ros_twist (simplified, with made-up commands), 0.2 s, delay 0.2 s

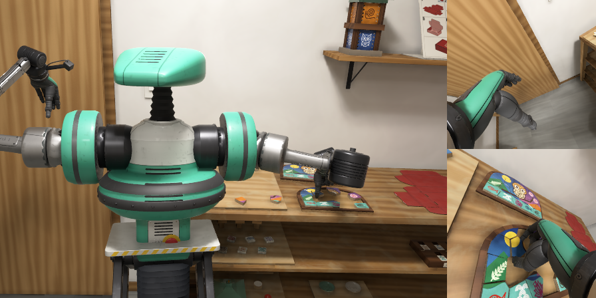R 360 -614 28, 5 0 -100, 84 -54 4, 27, tips 14 16 124, 16 71 125, 6 45 63, -10 43 56, -22 41 51. L 447 373 329, 1 0 -100, -100 0 -1, 96, tips 15 12 123, 21 -106 124, 4 -106 125, -13 -107 122, -28 -104 102. Base. Camera -942 15 681, 93 -17 -33, -16 -99 5

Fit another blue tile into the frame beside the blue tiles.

right_twist: {linear: {x: 0.001, y: 0.000, z: -0.003}, angular: {x: 0.00, y: 0.00, z: 0.00}}
right_gripper: {position: 0.012}
right_thumb: {thumb_x: -0.005, thumb_y: -0.024, thumb_z: 0.005}
right_index: {index_x: -0.005, index_y: 0.023, index_z: 0.005}
right_middle: {middle_x: 0.000, middle_y: 0.000, middle_z: 0.000}
right_ring: {ring_x: 0.000, ring_y: 0.000, ring_z: 0.000}
right_little: {little_x: 0.000, little_y: 0.000, little_z: 0.000}
left_twist: {linear: {x: 0.000, y: 0.000, z: 0.000}, angular: {x: 0.00, y: 0.00, z: 0.00}}
left_gripper: {position: 0.096}
left_thumb: {thumb_x: 0.000, thumb_y: 0.000, thumb_z: 0.000}
left_index: {index_x: 0.000, index_y: 0.000, index_z: 0.000}
left_middle: {middle_x: 0.000, middle_y: 0.000, middle_z: 0.000}
left_ring: {ring_x: 0.000, ring_y: 0.000, ring_z: 0.000}
left_little: {little_x: 0.000, little_y: 0.000, little_z: 0.000}
cmd_vel: {linear: {x: 0.000, y: 0.000}, angular: {z: 0.00}}
